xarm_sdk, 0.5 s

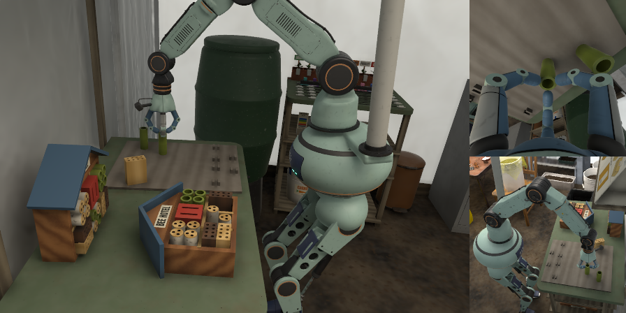R 521 -109 85, 0 0 -100, 13 -99 0, 27, tips 0 -21 133, 18 11 133, -19 11 133. Base. Camera 407 1110 581, -11 -90 -43, -99 9 7
arm.set_servo_cartesian([521.3, -108.8, 85.4, 180.0, -0.1, 7.6])
arm.set_gripper_position(159)
arm.move_thumb(0.0, -20.9, 132.8)
arm.move_index(18.4, 10.9, 133.0)
arm.move_middle(-18.5, 10.9, 132.8)
base.move(0.0, 0.0, 0.0)

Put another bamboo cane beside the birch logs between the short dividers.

arm.set_gripper_position(54)
arm.move_thumb(0.0, -18.4, 130.3)
arm.move_index(12.2, 7.1, 129.9)
arm.move_middle(-12.1, 6.7, 129.6)
base.move(-0.2, -0.1, 0.0)
